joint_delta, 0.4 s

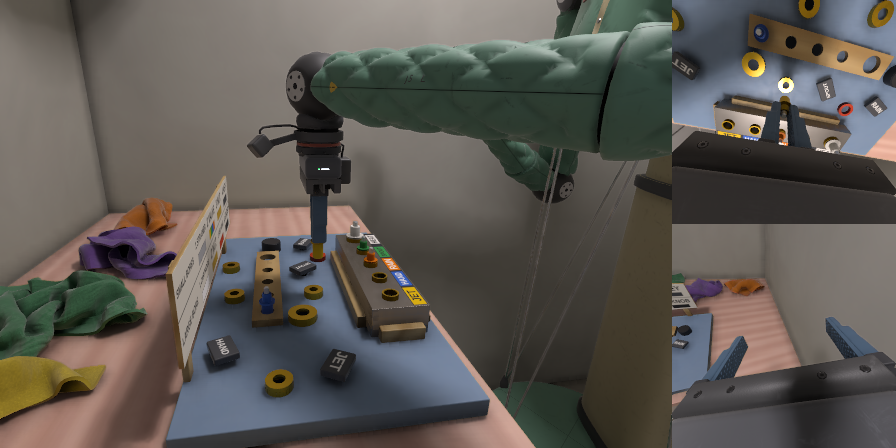R joints -6 8 -24 141 -26 -70 5, 594 -125 300, 93 -6 -37, 7 -94 34, 110. L joints 28 56 -41 108 59 -92 55, 669 403 130, 0 0 -100, 29 -96 0, 12. Torso joints 886. Camera 577 941 322, 11 -94 -31, -99 -12 1

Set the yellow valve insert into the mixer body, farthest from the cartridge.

R500501501498501501501500 L402622532586541576513497
